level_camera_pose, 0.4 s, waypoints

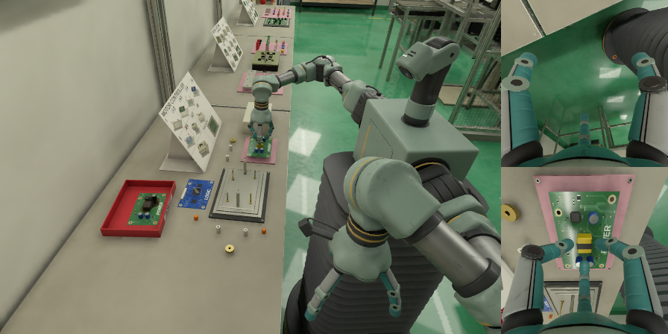R 54 757 1198, 0 100 0, 80 0 -60, 38, tips 0 -27 146, 23 13 146, -24 14 147. L 176 512 317, 0 100 0, -5 0 100, 142, tips 0 82 147, 71 -41 147, -71 -41 147. Base. Camera 823, 1 61 79, 100 -1 0
R513689549500600500580500440038t500500500i500500500m500500500 L544628329500600500495500600142t500500500i500500500m500500500 B500500500

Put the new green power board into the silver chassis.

R514695550500600500580500440038t500501500i499500500
